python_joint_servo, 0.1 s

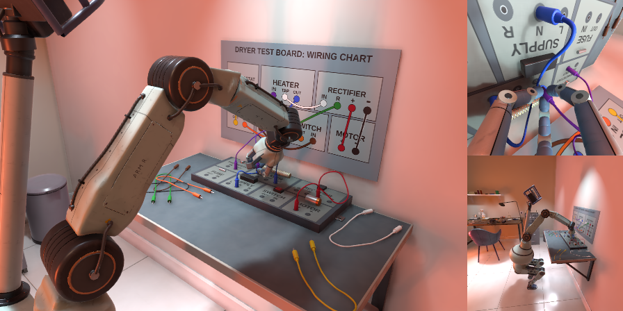R joints 10 19 88 52 56 -99, 612 63 67, 32 58 -75, 37 65 67, 8, tips 0 -12 145, 11 5 146, -11 5 146. Torso joints 19. Base. Camera -222 -545 505, 71 61 -36, 66 -76 1
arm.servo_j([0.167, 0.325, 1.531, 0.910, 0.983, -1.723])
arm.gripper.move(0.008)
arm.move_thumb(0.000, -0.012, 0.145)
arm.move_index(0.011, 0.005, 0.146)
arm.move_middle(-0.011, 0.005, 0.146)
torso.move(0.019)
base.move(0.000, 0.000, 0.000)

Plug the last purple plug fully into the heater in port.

arm.servo_j([0.152, 0.335, 1.502, 0.837, 0.991, -1.647])
arm.gripper.move(0.000)
arm.move_thumb(0.000, -0.007, 0.143)
arm.move_index(0.001, 0.000, 0.141)
arm.move_middle(0.000, 0.000, 0.140)
